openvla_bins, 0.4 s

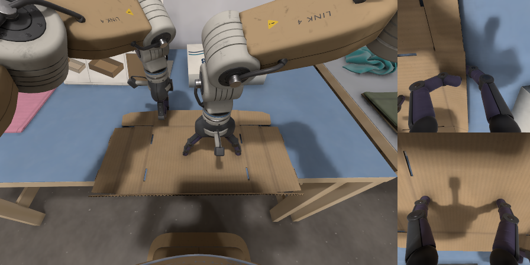R 37 55 489, 0 61 79, -100 1 -1, 126, tips 0 -76 146, 0 75 146. L -110 -67 584, 0 56 83, 0 -83 56, 0, tips 0 1 146, 0 -11 108. Base. Head 0 52. Camera 1236, 0 -61 -79

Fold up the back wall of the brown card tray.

128 129 129 128 128 128 239 128 128 128 128 128 128 128 127 125 126 128 128 0 128 128 128 128 128 128 128 128 128 128 128
